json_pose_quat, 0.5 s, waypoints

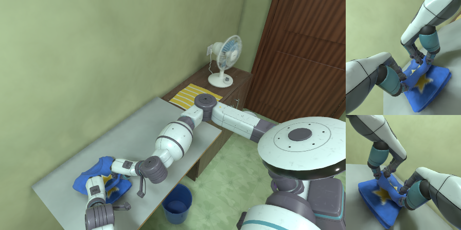R 764 230 101, 43 -1 -90, 89 21 42, 0, tips 22 43 154, 33 64 155, 5 62 155. L 783 337 102, 41 -11 -91, -78 47 -41, 1, tips 21 -40 154, 29 -61 154, 4 -61 154. Camera 267 518 970, 40 -61 -69, -84 -54 0
{"right": {"position": [0.764, 0.230, 0.101], "rotation": [0.171, 0.615, 0.758, 0.135], "gripper": 0.000, "thumb": [0.022, 0.043, 0.154], "index": [0.033, 0.064, 0.155], "middle": [0.005, 0.062, 0.155]}, "left": {"position": [0.783, 0.337, 0.102], "rotation": [0.154, -0.490, 0.844, -0.152], "gripper": 0.001, "thumb": [0.021, -0.040, 0.154], "index": [0.029, -0.061, 0.154], "middle": [0.004, -0.061, 0.154]}}

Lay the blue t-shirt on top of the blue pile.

{"right": {"position": [0.750, 0.232, 0.079], "rotation": [0.170, 0.615, 0.758, 0.134], "thumb": [0.026, 0.076, 0.140], "index": [0.028, 0.042, 0.145], "middle": [0.007, 0.051, 0.149]}, "left": {"position": [0.768, 0.339, 0.080], "rotation": [0.154, -0.490, 0.845, -0.152], "gripper": 0.000, "thumb": [0.025, -0.075, 0.140], "index": [0.028, -0.040, 0.145], "middle": [0.006, -0.051, 0.148]}}
